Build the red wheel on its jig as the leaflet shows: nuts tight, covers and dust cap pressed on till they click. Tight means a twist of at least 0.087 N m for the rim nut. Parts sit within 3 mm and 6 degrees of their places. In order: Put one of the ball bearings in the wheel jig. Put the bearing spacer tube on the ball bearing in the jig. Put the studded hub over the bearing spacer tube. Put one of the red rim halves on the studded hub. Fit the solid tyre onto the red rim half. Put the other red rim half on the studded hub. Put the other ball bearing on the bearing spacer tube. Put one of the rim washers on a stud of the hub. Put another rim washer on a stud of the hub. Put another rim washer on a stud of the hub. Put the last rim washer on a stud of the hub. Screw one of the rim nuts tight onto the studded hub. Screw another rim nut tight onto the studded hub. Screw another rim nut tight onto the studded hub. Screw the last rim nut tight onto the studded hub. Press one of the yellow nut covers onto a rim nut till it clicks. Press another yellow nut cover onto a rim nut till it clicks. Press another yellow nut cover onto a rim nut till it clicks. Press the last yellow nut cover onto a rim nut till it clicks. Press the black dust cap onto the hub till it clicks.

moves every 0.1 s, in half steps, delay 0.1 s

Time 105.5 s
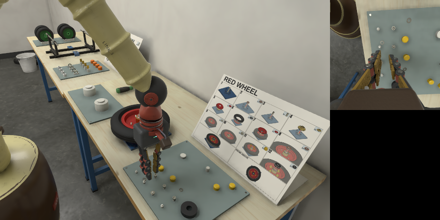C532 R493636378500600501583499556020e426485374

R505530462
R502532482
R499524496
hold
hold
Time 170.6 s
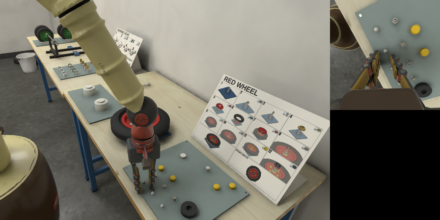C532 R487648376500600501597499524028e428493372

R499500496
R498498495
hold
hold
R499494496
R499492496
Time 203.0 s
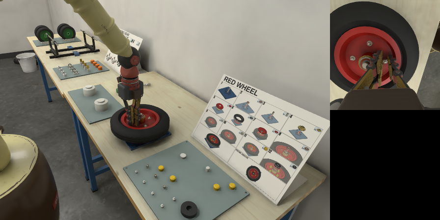C532 R468637452500600500425500434012e412490407

R497496497500536500500
R503496492500534500500
R502498494500522500500
hold
R497496497500502500500
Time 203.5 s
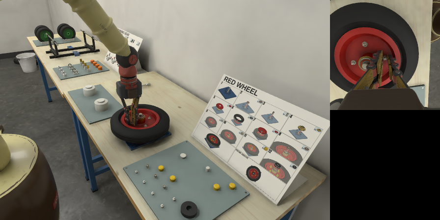C532 R467637453501600500410501456012e412490407

hold
R499496497500502500500
R499498497500508500500
R499498497500518500500
R499498497500522500500
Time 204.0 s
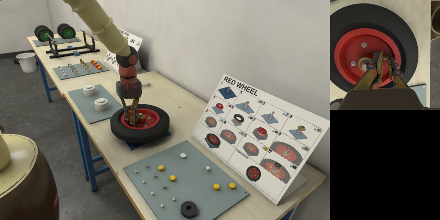C532 R467637452500600500409500460012e412490407

R498496499500520500500
hold
R499496497501504498500
hold
R499496497502500501489
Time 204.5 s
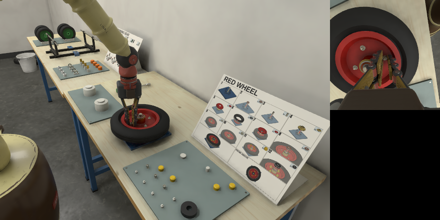C532 R466637453501600500404500472011e412490407

hold
R499498497500500500500
hold
hold
hold
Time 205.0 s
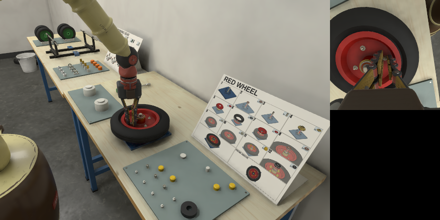C532 R466637453500600500404500472009e412490407

R499496497
hold
R499496497500506500500
R499496497500518500500
R499496497500526500500
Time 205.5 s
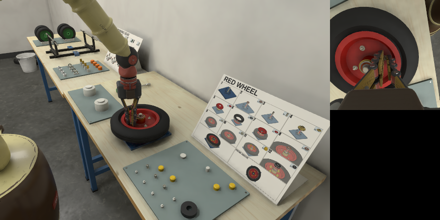C532 R466637453500600500404500474007e412490407

R499496497501530498500
R499496497501530498500
R499496497500530500500
R499496497500524500500
hold
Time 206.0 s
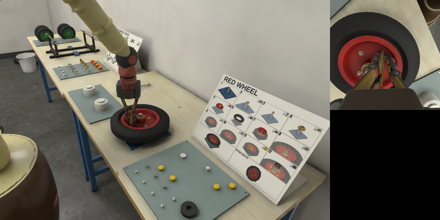C532 R466637453500600500400500498007e412490407

R497496497501504498514
R497496497500502500505
hold
hold
hold
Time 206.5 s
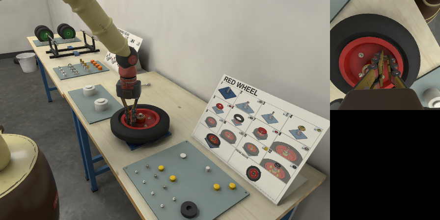C532 R466637453500600500400500504007e412490407

hold
hold
hold
R501496496500484500500
R501496496500468500500
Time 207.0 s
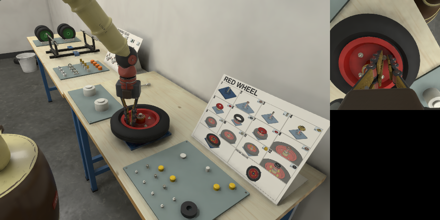C532 R466637453500600500400500503012e412490407

R501496496500462500500
R501496498500462500500
R501496498500462500500
R499496497500462500500
R499498497500462500500
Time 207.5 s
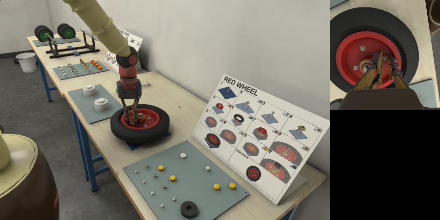C532 R467637452500600501405500469012e412490407

R498498499500462500500
R498496499500464500500
R499496497500464500500
R499496497500462500500
R499496497500462500500
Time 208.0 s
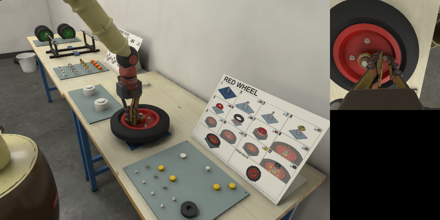C532 R467637453500600500421500439012e412490407

R499496497500462500500
R499498497500462500500
R499498497501464498500
R498498499501464498500
R498496499500462500500
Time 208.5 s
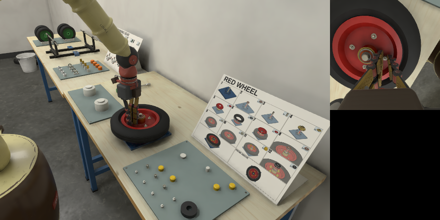C532 R467637452501600500450501414011e412490407

R498496499500464500500
R498498499500478500500
hold
hold
R496498499500500500488
hold
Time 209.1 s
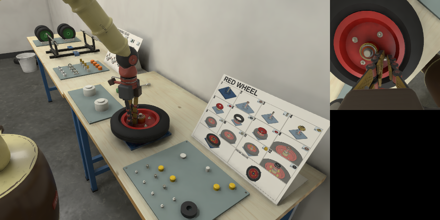C532 R467637453501600500465501406011e412490407

hold
hold
hold
hold
hold
hold
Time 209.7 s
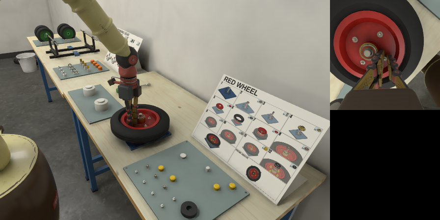C532 R467637452501600500465501406009e412490407

R498496499500504500500
R498496499500516500500
R499496497502530501500
R499496497502538501500
R499496497500540500500
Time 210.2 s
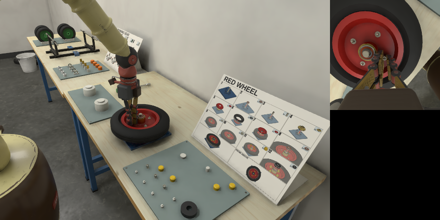C532 R466637452501600500456500410007e412490407

R499496497500540500500
R499496497500538500500
R499496497500524500500
R499496497500510500514
R499496497501502498505
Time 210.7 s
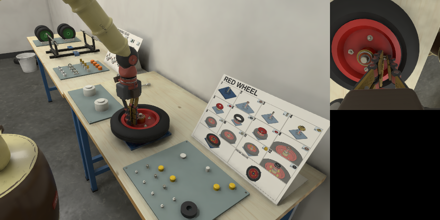C532 R466637452500600500431500428008e412490407

hold
hold
hold
hold
hold
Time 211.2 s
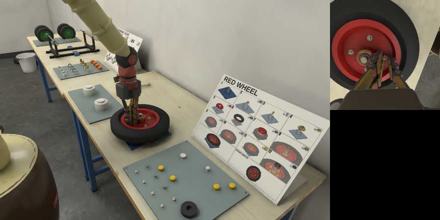C532 R466637453501600500430501428013e412490407

hold
hold
hold
R499476497
R499452496500500500503
R505434487
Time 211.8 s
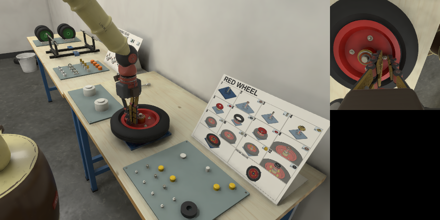C532 R467634452501600500430501429013e411490406

R510436472
R522452450500496500500
R531476432499490502500
R539494416499488502500
R543502409500488500500
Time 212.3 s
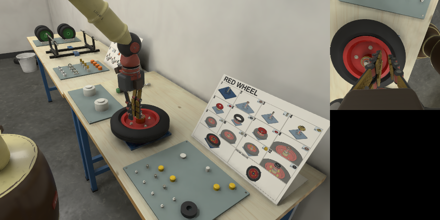C532 R472623441500600500433501425016e407484398

R543508405500488500500
R541512404498488499500
R542516407498488499500
R542518407498488499500
R542520407499488497500
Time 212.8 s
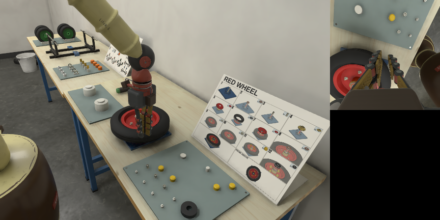C532 R484626417500600501442501419016e413485388

R544520407499488497500
R542520407498490499500
R542522407498490499500
R541522409499488497500
R542522413497488497500
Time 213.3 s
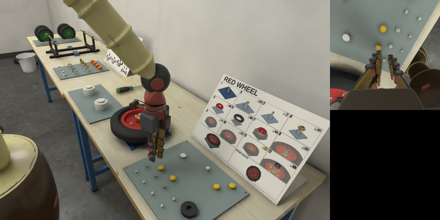C532 R495633392500600501451501413016e422489380

R536522424497490497500
R528526440498492499500
R515530463
R505532485
R499520496
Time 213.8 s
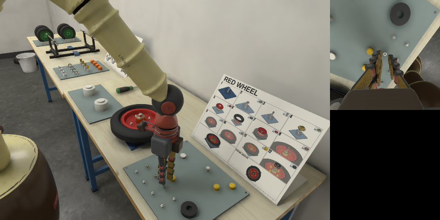C532 R503640377500600501457501410016e431494372

hold
hold
hold
R498506499
R498514499500498500500
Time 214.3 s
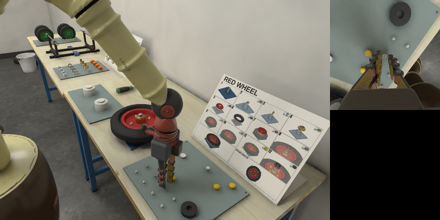C532 R503642377500600500457500410016e432495372

R498518499
R500518500
R498512499
hold
hold
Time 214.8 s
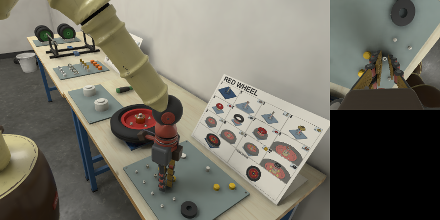C532 R503647377500600500457500410016e435498373

R496496499501500498484
hold
R498496499500500500500
hold
hold
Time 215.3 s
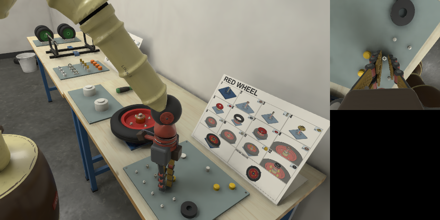C532 R503646377501600500457501410016e434498373

hold
hold
hold
hold
hold
hold
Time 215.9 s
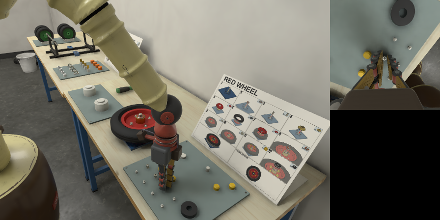C532 R503647377501600500457500410007e434498373

hold
hold
hold
R497474501
R495452507
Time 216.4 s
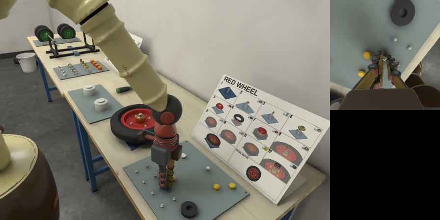C532 R503647377501600500457500410007e434498373

R492442523500494500500
R485450541500486500500
R480462567500476500500
R476470585500470500500
R472474596499466502500
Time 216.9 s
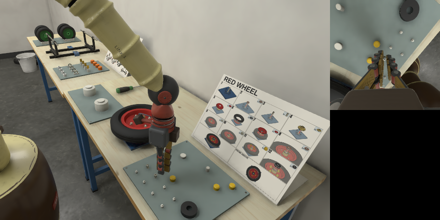C532 R500635385501600500466500406007e426491376

R471472600502466501500
R468474601502466501500
R469472599502464501500
R471472600502464501500
R471474600502466501500
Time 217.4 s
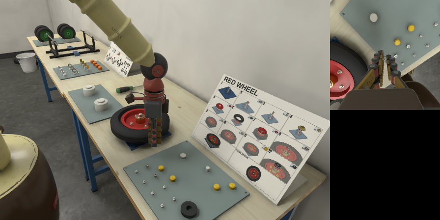C532 R493629412501600499497499400007e419488387

R471478600502466501500
R471482600502464501500
R471486592504464501500
R476492579504468501500
R481508559502478501500
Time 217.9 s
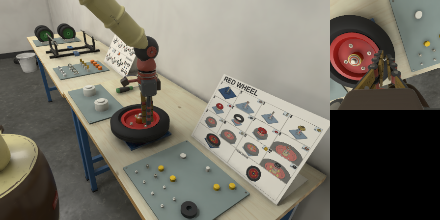C532 R485624439501600500529499404007e415488398

R487526542502488501500
R491540524502494501500
R497538509
R496524499
hold
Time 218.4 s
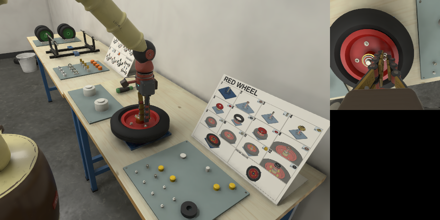C532 R482631449500600500540500408007e418492405

hold
hold
R499502497
R501508498
R499510497
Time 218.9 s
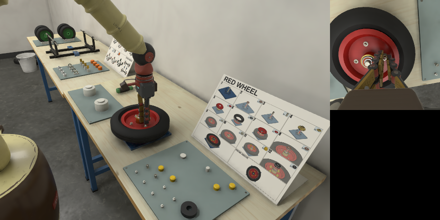C532 R482633449501600501540500408007e418493405

R499508497
R499508497
R499508497
R499506497
hold
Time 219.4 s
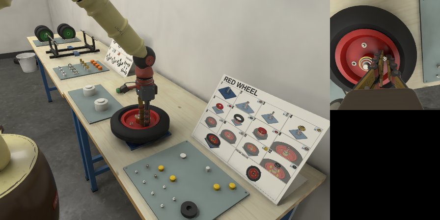C532 R482636449501600501540500408007e420494406

hold
R498500499500514500500
R498500499500528500514
R498500499500522500505
hold
